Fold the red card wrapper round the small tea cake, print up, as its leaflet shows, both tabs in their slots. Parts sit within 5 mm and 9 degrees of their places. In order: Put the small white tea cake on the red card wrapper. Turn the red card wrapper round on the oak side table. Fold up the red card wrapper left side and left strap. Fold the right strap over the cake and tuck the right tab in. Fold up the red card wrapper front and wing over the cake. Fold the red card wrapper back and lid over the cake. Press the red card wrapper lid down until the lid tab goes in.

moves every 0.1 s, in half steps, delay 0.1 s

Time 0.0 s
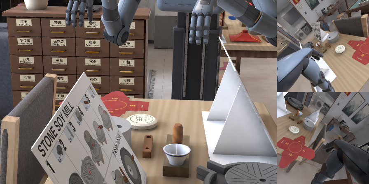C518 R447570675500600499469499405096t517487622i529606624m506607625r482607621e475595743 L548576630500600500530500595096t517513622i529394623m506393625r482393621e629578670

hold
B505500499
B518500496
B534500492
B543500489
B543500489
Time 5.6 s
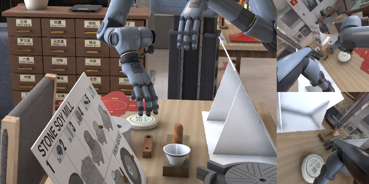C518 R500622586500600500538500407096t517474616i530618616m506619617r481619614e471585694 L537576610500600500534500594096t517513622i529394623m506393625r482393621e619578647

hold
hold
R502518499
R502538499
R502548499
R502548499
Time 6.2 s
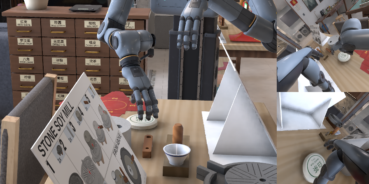C518 R500627586500600501538501407096t517474616i530618616m506619617r481619614e472586694 L537576610500600500534500594096t517513622i529394623m506393625r482393621e619578647

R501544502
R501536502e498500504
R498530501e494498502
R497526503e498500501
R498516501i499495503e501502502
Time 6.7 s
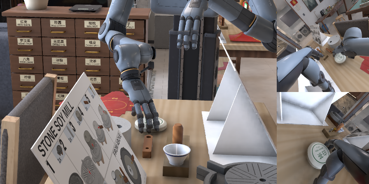C518 R501636585500600500538500407096t517474616i531622614m506619617r481619614e472586695 L537576610500600500534500594096t517513622i529394623m506393625r482393621e619578647

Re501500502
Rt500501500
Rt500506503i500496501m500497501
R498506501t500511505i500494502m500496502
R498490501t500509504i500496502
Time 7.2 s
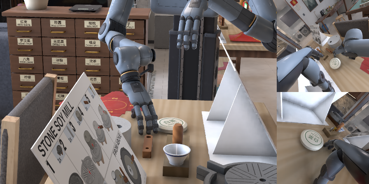C518 R501637585500600499538499408096t516476617i530614618m506620616r481619614e472586695 L537576610500600500534500594096t517513622i529394623m506393625r482393621e619578647

R501470502503502500500t500510504i500497502m500495502
R512448495t500507502
R528440493t500492495i501506497m500503499
R551452487t500489495e510486474
R567472481e506476464
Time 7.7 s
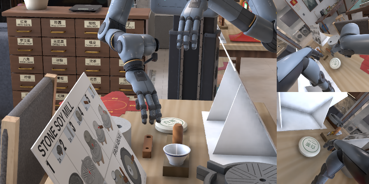C518 R507625584500600500537500407096t517480618i530616617m506618617r481619614e473584692 L537576610500600500534500594096t517513622i529394623m506393625r482393621e619578647

R553494485e502478470
R523502494
hold
hold
R517500496500492500500e496488485
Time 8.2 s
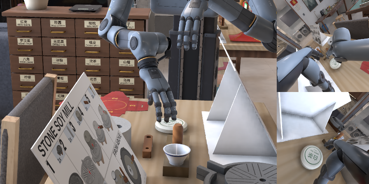C518 R514625582500600500537500407096t516475616i530618616m506619617r481619614e473582688 L537576610500600500534500594096t517513622i529394623m506393625r482393621e619578647

R537504488500484500500e494474471
R547512482500478500500e497464461
R549522484500476500500e508466462
R532532489499484498500
R516540495499494498500
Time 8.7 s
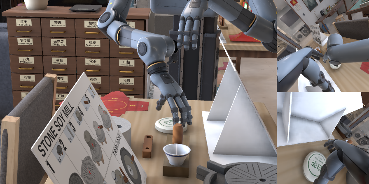C518 R524628578500600500552500415096t516474616i530618616m506619617r481619614e473575680 L537576610500600500534500594096t517513622i529394623m506393625r482393621e619578647

R507542499
R503536500
R500528500
R500518500
hold
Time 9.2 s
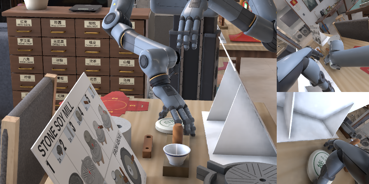C518 R526637578500600499553499415096t517474616i530618616m506619617r481619614e477575679 L537576610500600500534500594096t517513622i529394623m506393625r482393621e619578647

R498514501m500500501
R498512501
Rt501501500
R498510501t501500500i500498502m500498502r500497502
R498498501i499492505m500493505r501491505
R498488501i499488507m500488507r501488507
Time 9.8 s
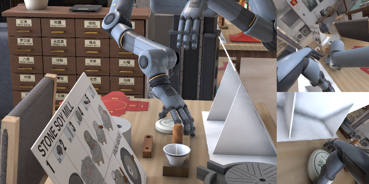C518 R526637578501600498553498415096t517475616i530617617m506620617r481618615e477576680 L537576610500600500534500594096t517513622i529394623m506393625r482393621e619578647

R498488501t500499500i499487507m500487507r501488505
R498494501i499488504m500487504r501489503
Ri499489502m500488502r501490501
Rt500499499i499491501m500488501r501488500
Rt500498499i499490500m500489501r501488500
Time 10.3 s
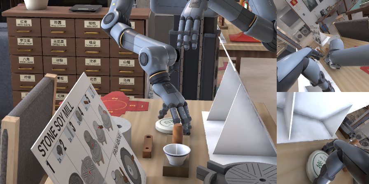C518 R526635578500600499553499415096t517473616i528598625m506604624r483599621e477575679 L537576610500600500534500594096t517513622i529394623m506393625r482393621e619578647

R500502500i500495500m500487501r500495500
Ri500496500m500494501r500496500
Rt500499499i500498500m500494500
Rm500495500
Rt500499499
Rt500502501m500499500r500497500
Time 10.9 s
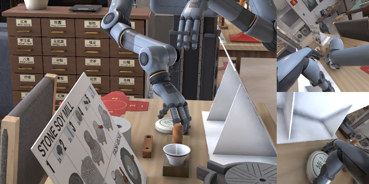C518 R526634578500600499553499415096t517471614i528590625m506593624r484589621e477575679 L537576610500600500534500594096t517513622i529394623m506393625r482393621e619578647

Rt500507503i500496500m500499500
Rt499512506i499492500m500497500
Rt499512506i499491500m500496500r500502500
Rm500495500r500499500
Rt500509504i499492500
Rt501519505i499483499m500490500r500495500
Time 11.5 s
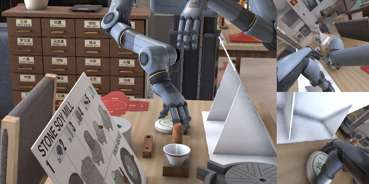C518 R526634578500600500553500415095t516478618i527588625m506590624r484587621e477575679 L537576610500600500534500594096t517513622i529394623m506393625r482393621e619578647

Rr501490500
Rt501517504m500490500
Rt500515503i499483499m500489499r500498500
R500502500r500498500
R500492500500496500500
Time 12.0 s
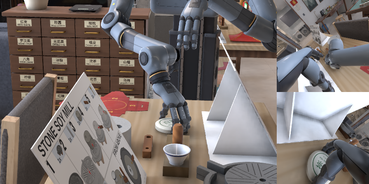C518 R525634578500600500553500415092t518481619i527589625m506590624r484583621e477575679 L537576610500600500534500594096t517513622i529394623m506393625r482393621e619578647

R500480500500490500500
R500466500500484500500t499513503m500488499r500498500
R497458505500478500500
R478462523502476499500
R460472543502474499500t498512503
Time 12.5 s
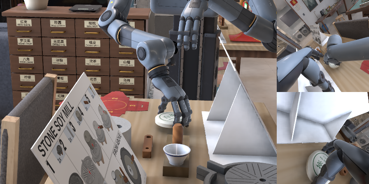C518 R525628578500600499563500422092t518481619i527590624m506591624r484584621e473573678 L537576610500600500534500594096t517513622i529394623m506393625r482393621e619578647

R444486561500474500500
R435496572502474499500
R430500575503474500500
R433500576503474500500
R433500576502474499500
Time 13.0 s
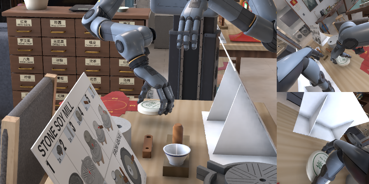C518 R510624595500600499580500440093t517481619i527589624m506591624r484584621e456574690 L537576610500600500534500594096t517513622i529394623m506393625r482393621e619578647

R433500576502474499500
R431500577503474500500t499511502i498481499
R430502575503474500500
R435500572502474499500e457478551
R441500567503474500500e461476544
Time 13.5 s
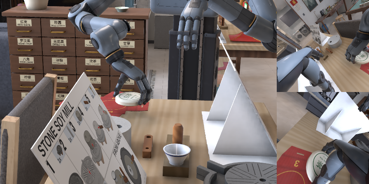C518 R490625617500600499593500464093t517481619i527589625m506590624r484584621e439570710 L537576610500600500534500594096t517513622i529394623m506393625r482393621e619578647

R446500560503474500500e471478537
R452500552502474499500
R462504542502476499500
R471510531503476500500
R481516518503482500500
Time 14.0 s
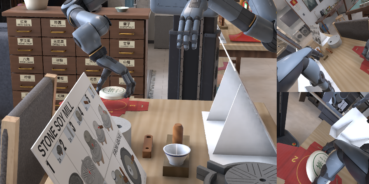C518 R478625631501600499599499485092t517481619i527589625m506590624r484584621e434566717 L537576610500600500534500594096t517513622i529394623m506393625r482393621e619578647

R494520508501490502500
R501514502
R500504500
hold
hold
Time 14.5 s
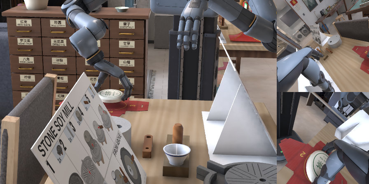C518 R476628633500600500600500494092t517481619i527589625m506590624r484584621e434566717 L537576610500600500534500594096t517513622i529394623m506393625r482393621e619578647

R506510501500504500500
R508520501500506500500
R508522501500504500500
R506520501500502500500
R503516500
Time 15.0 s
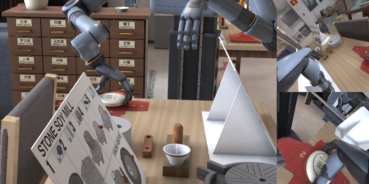C518 R477632633500600500600500491092t517481619i527589625m506590624r484584621e435568717 L537576610500600500534500594096t517513622i529394623m506393625r482393621e619578647

R501510502
R500504500
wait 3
Rt500506502i499491500m500495500r500499500
Rt500501500i500499500m500499500r500500501
Rt500499499i500501500m500501500r500501500
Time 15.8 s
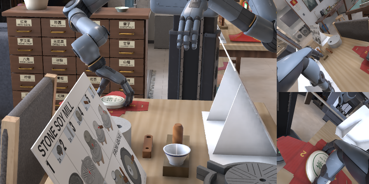C518 R477634633500600500600500491093t517480618i527589625m506590624r484583621e435569717 L537576610500600500534500594096t517513622i529394623m506393625r482393621e619578647

Rt500499499i500502500m500502500r500502500
R501502502t500499499i500502500m500503500r500503499
Rt500498498i500503500m500504500r500503500
Rt500492496i501511500m500515500r499513500
R500502500t500489492i502520496m500521498r498520500
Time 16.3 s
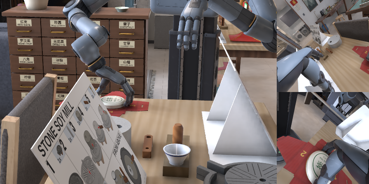C518 R477634634500600500600500491096t517477617i528595625m506594624r484589622e435569717 L537576610500600500534500594096t517513622i529394623m506393625r482393621e619578647

Rt500491493i502519494m500525495r498524496
Rt500494495m500522492
Rt499495498m500508497r499509496
Rt499498499m500498500
Rt500502502m500493502
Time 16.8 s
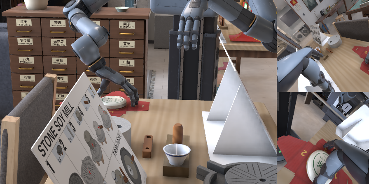C518 R477635633500600500600500491096t517471614i530614619m506621618r481614617e436569717 L537576610500600500534500594096t517513622i529394623m506393625r482393621e619578647

Rt500503501
Rt500504502m500498501
Rt500505501
Rt500505501
Rt500503501
R500492500
